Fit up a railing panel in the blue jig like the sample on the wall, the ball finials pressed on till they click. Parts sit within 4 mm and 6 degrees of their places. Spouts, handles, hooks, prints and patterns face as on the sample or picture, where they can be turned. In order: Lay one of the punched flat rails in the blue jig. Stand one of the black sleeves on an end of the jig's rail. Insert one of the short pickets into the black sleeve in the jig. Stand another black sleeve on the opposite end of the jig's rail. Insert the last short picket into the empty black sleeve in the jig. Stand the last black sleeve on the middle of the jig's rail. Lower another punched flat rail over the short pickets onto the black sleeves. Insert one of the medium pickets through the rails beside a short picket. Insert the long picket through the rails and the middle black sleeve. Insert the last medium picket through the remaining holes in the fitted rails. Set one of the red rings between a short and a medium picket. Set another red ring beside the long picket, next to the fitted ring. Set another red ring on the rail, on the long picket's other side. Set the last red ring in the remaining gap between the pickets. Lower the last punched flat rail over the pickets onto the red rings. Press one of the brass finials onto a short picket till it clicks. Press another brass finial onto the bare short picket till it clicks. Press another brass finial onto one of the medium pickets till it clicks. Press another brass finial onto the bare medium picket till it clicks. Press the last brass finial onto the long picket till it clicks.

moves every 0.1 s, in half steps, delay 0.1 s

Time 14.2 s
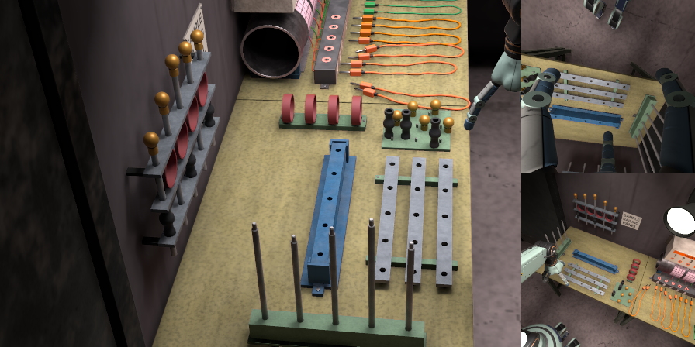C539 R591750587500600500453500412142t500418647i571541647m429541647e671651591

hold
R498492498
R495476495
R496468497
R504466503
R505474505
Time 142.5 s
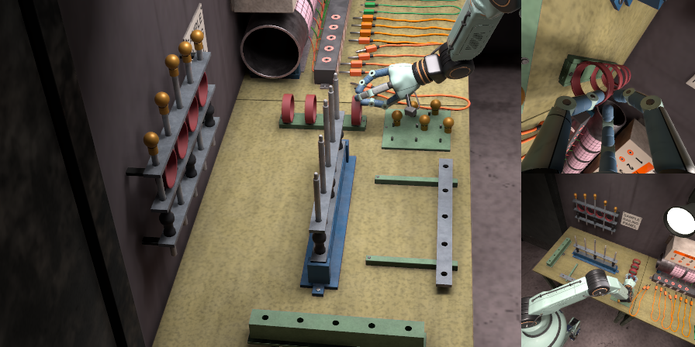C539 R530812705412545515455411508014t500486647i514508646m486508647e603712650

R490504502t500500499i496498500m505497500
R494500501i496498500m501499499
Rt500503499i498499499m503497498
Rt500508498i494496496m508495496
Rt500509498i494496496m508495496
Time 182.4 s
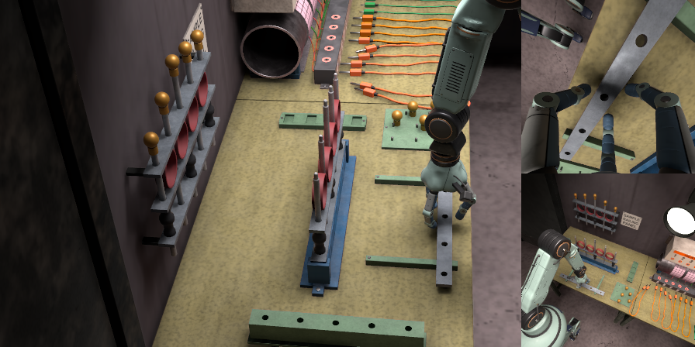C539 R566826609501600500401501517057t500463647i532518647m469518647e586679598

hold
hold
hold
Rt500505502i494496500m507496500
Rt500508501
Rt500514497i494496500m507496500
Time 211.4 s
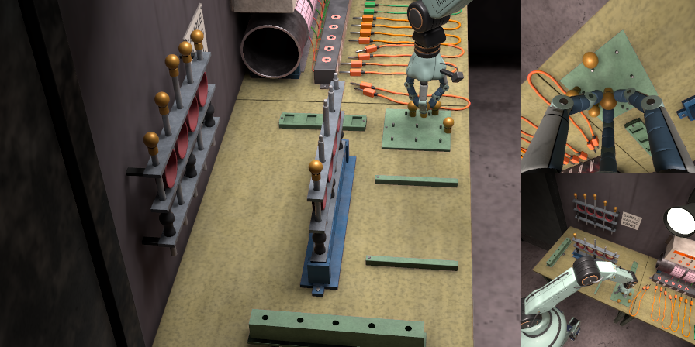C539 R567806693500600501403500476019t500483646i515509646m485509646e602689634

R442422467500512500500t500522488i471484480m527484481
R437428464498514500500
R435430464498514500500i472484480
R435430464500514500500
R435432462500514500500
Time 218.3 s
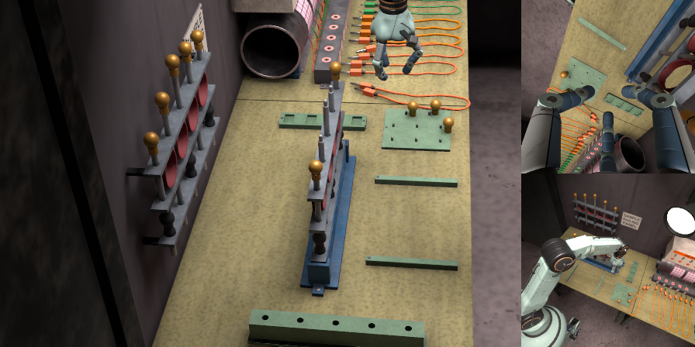C539 R548772670500600500401500517046t500469646i527516647m473515646e604672613

R567572541
R565572540
R567572541
R567570541
R567570539
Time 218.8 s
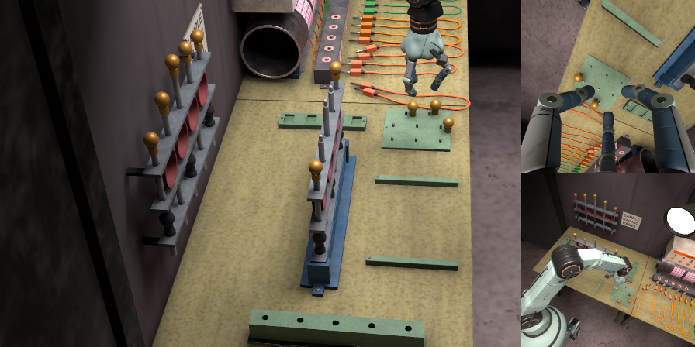C539 R567791681500600500401500517046t500469646i527516647m473515646e606677624

R565570538
R553562534
R544556527
R530548517
R517540509
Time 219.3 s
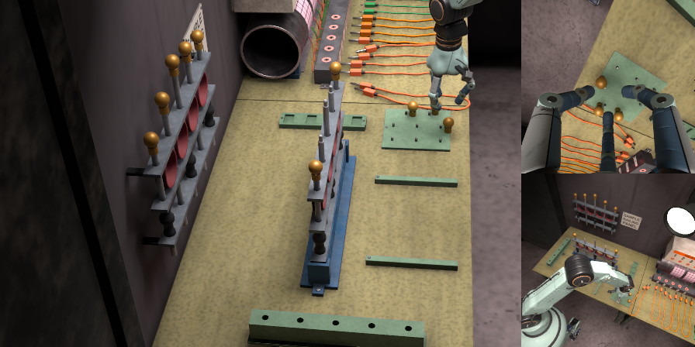C539 R582808690500600500401500517046t500469646i527516647m473515646e608684634

R508528503
R502520500
R500512500
R500508500
hold
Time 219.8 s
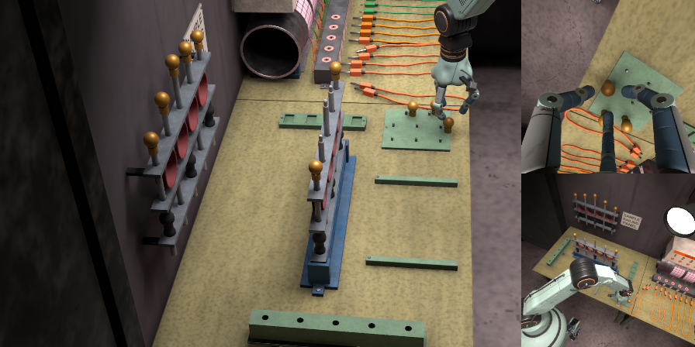C539 R583815690500600500401500517046t500469646i527516647m473515646e607687637

hold
hold
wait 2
R500514500t500505500i496497500m504498500
R500528500
R500532500498502500500t500505500i495497500m504498500
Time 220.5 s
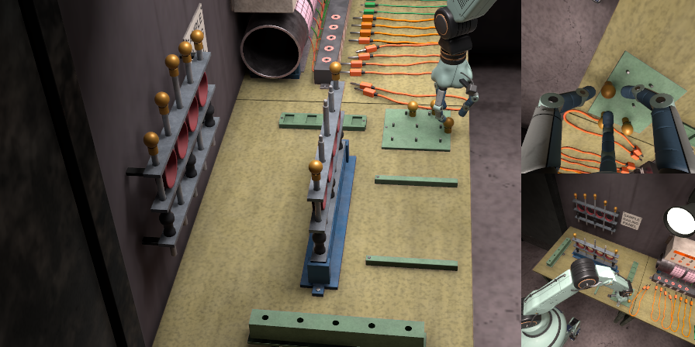C539 R583819690500600500401500517038t500473646i524514647m476514646e606689638

R500528500t500505500i495497500m504498500
R500522500500500500500t500505500i495497500m504498500
R500512502t500505500i495497500m504497500
Rt500505500i495497500m504497500
Rt500505500i495497500m504497500
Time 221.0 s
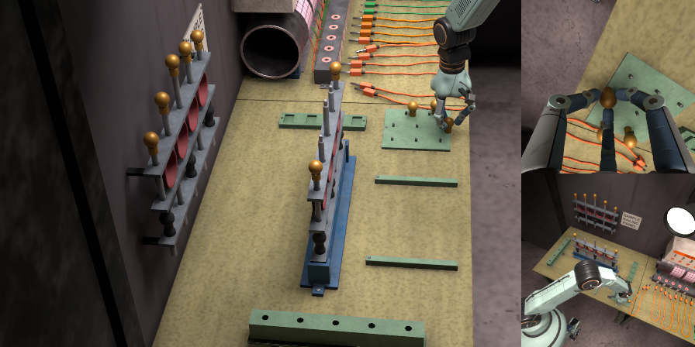C539 R583823690500600500401501517025t500480647i518510647m481511647e605692640

Rt500499500i500500499m504498500
Rt500501500i498499499m501500500
Rt500511495i486492493m511494494
Rt500518491i477487487m519489488
R500498498t500518491i477486486m521488487
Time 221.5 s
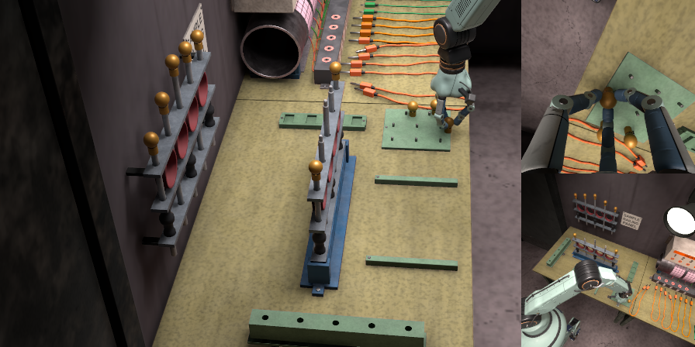C539 R583823690500600500401501517020t500482646i516510647m484509646e605692640

R500482500
R498462498
R490442488
R478428474t500518491i478485485m523489486
R462430456t500520489i475484483m525487484
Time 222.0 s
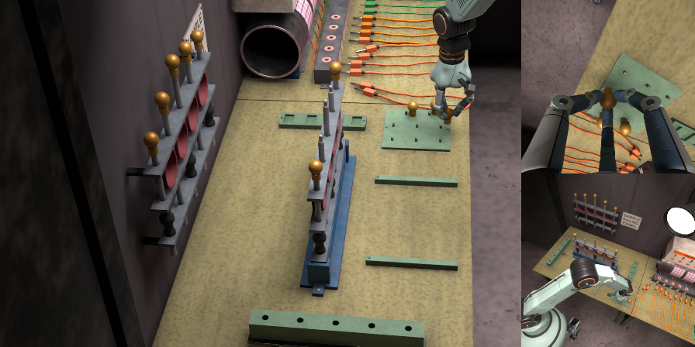C539 R581811688500600500401500517019t500483646i515509646m484508646e607685634

R448434442t500522488i472482480m528486481
R445438437t500523487i471481479m529485480
R445438437
R445440437
R445440437
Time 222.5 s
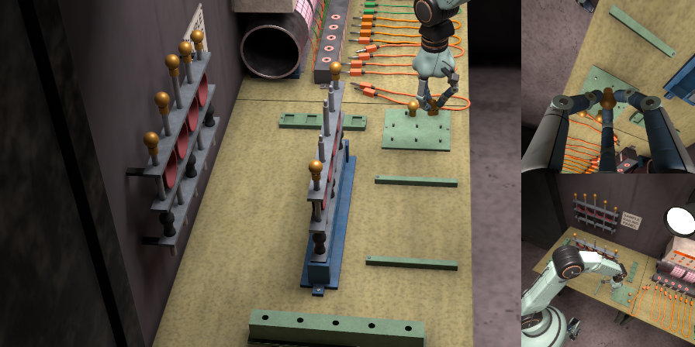C539 R566794671501600500401501517019t500483646i515509646m484508646e605674618

R443438437
R443438437
R443440437
R445440437
R443442435
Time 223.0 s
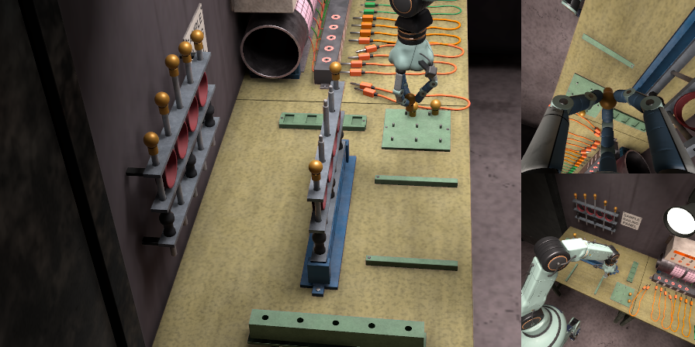C539 R551778654501600500401501517019t500483646i515509646m484508646e605667605

R441444434
R439448434
R440448432
R438450430
R438452430
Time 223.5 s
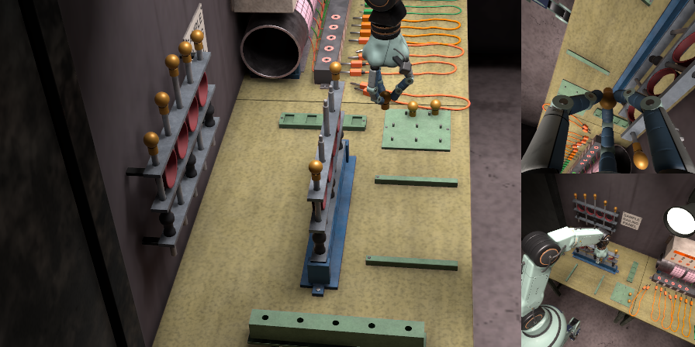C539 R533762633501600501402501517019t500483646i515509646m484508646e604665596

R438456430i472481479m529486480
R436458428
R438460430
R436458428
R436458430
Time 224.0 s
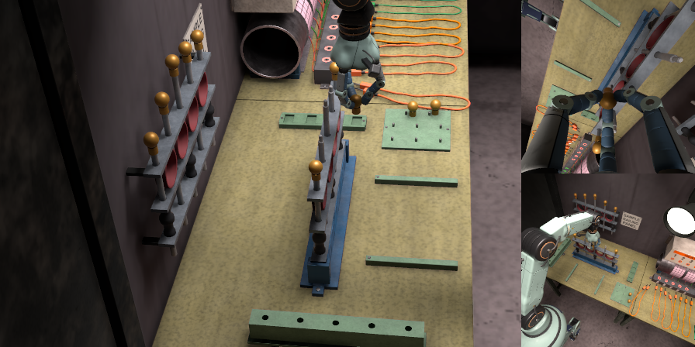C539 R517751616501600500402501517019t500483646i515509646m484508646e597668590

R440460432
R447464439
R457472449
R466482460
R474492472i473480479
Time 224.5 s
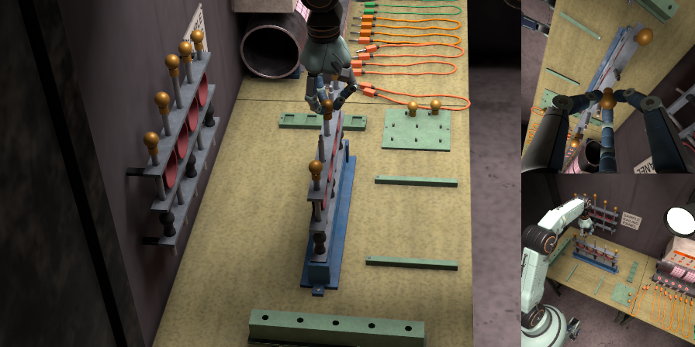C539 R503743600501600500402501517019t500483646i515509646m484508646e589674585

R484504483
R495510493
R498510498
R500506500
hold
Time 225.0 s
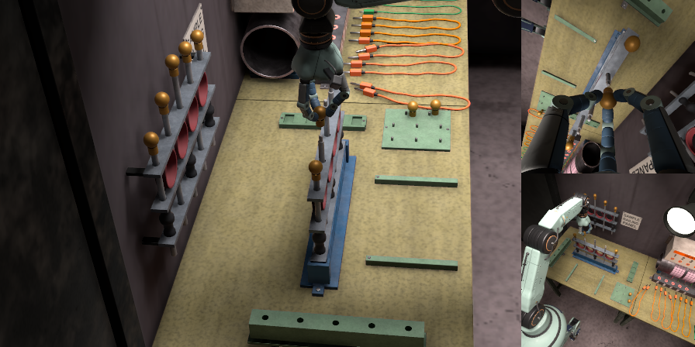C539 R501745598500600500402500517019t500483646i515509646m484508646e587675585

hold
R500500500
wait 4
R500514500
R500526498
R500526498
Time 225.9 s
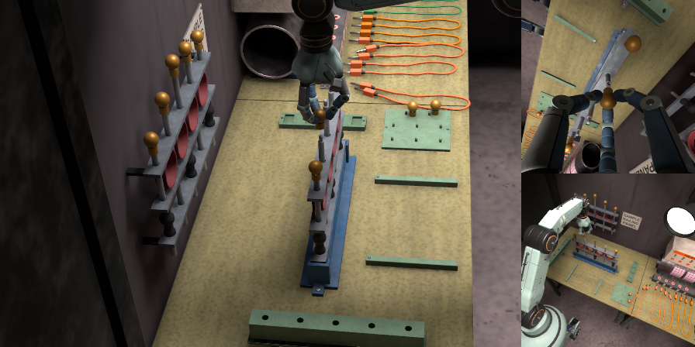C539 R501748598500600500402500517019t500483646i515509646m484508646e587675585

R500520498
R500516500
R500512500
R500508500
hold
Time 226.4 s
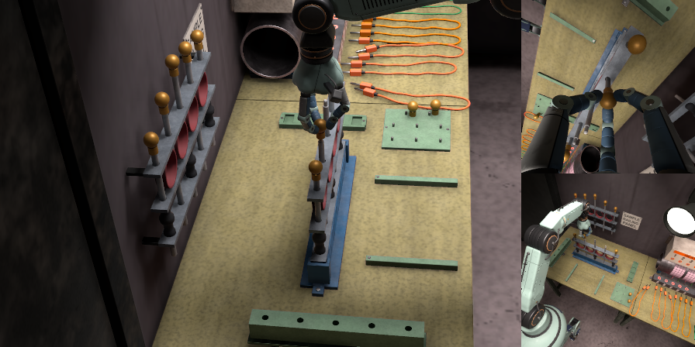C539 R501752598500600500402500517019t500483646i515509646m484508646e586676585

hold
hold
R500508500
R500516500
R500520500
R500520500
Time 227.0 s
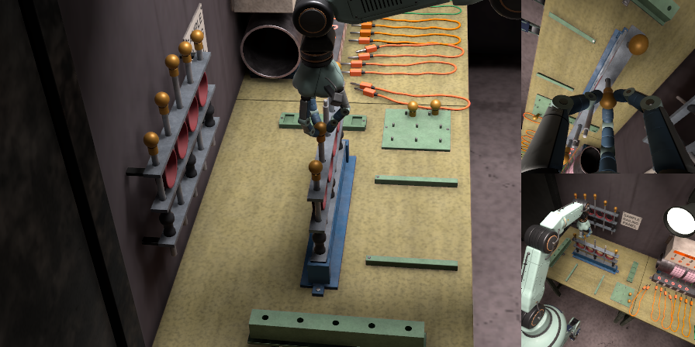C539 R501754598500600500402500517019t500483646i515509646m485508645e586676585

R500526500
R500532500i470483479m528485481
R500532500
hold
hold
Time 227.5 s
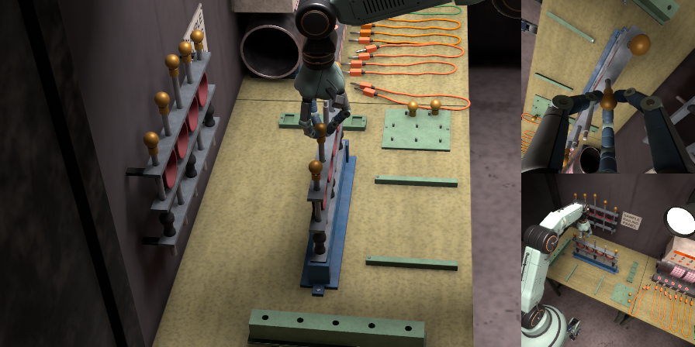C539 R502755598499600500401499517018t500484645i515509646m484509645e586676585

R498520500t500517492i477486486m522488487
R498510500t500506498i492495497m508495497
R498504500t500499500i501500500m499500500
R498498500t500497500i502501500m498501500
R500498500t500496500i504502500m497502500
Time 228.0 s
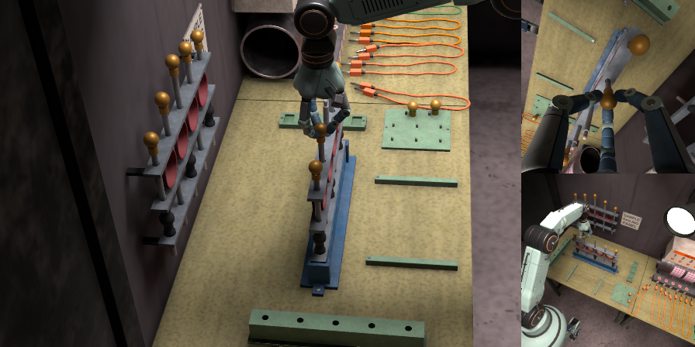C539 R501754598500600500401500517023t500481646i517510647m482510646e586676585

R500498500t500488500i511506500m490506500
Rm490506500
Ri507503500m494504501
Ri502501500
hold
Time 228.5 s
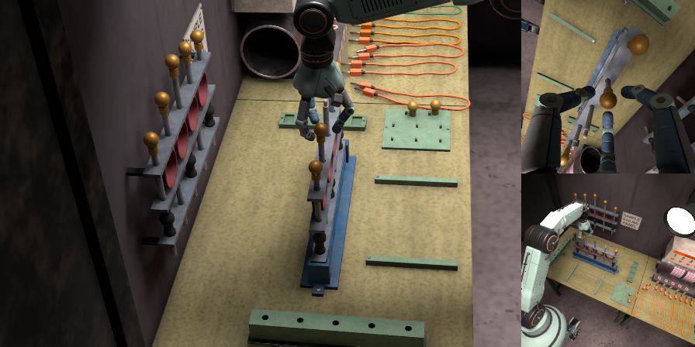C539 R501754597500600500402500517046t500469646i527516647m473515646e586676585

R500496500
R500480500t500500501
R501464504
R514456524500502500500
R529456551500506500500
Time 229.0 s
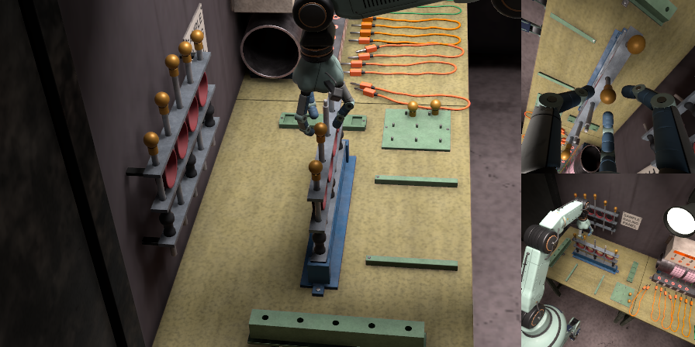C539 R502748598500600500402500517046t500469647i527516647m473515647e588674585

R541468575500508500500
R549482588500508500500
R552498595500508498500
R552508595500510498500
R551522593500510500500
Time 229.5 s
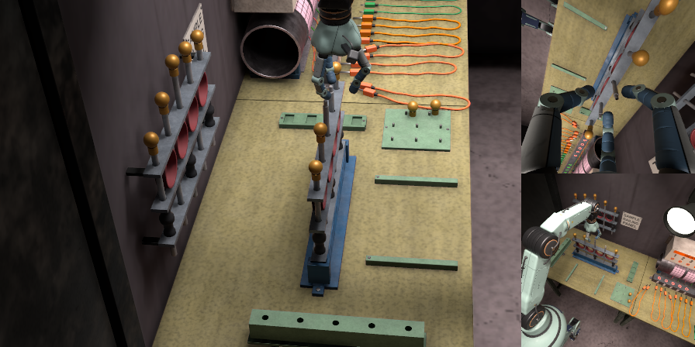C539 R514743620500600500403500525046t500469647i527516647m473515647e596669593

R549536588500510500500
R548550584502510500500
R544558580502508498500
R543562579502508498500
R543564579502510500500
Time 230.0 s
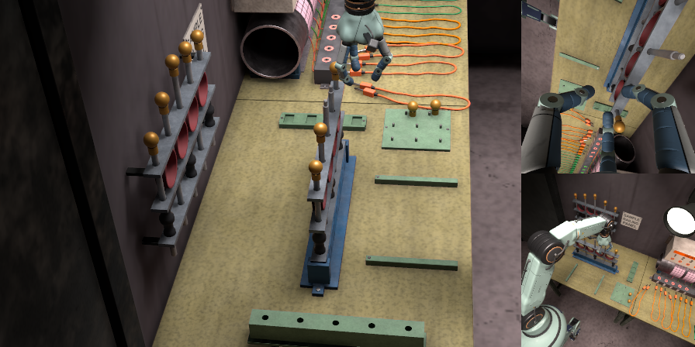C539 R527755644500600500406501533046t500469647i527516647m473515647e599670602

R544564580500510500500
R545564578500508500500
R541562577502508500500
R541562577502510500500
R543562577502510500500
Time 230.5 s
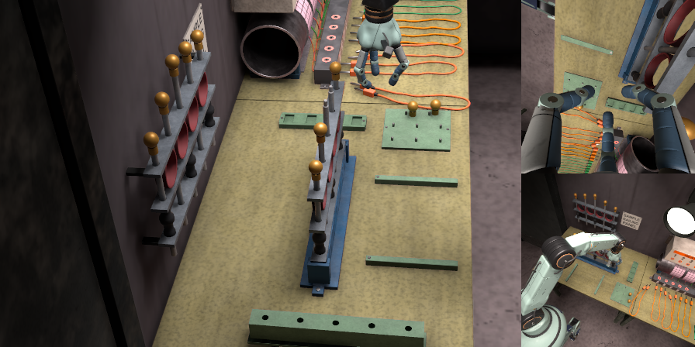C539 R539772665500600500409500541046t500469647i527516647m473515647e599675614

R543562577502508500500
R543562575500508500500
R543564577500510500500
R543562579502510500500
R543560577502508500500
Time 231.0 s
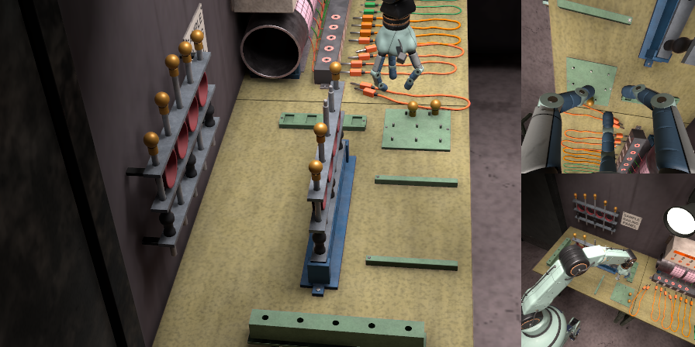C539 R552791688500600499413500550046t500469647i527516647m473515647e599686628

R545564578502508498500
R541562577502508498500
R536556566502508500500
R530550553502508500500
R521546536
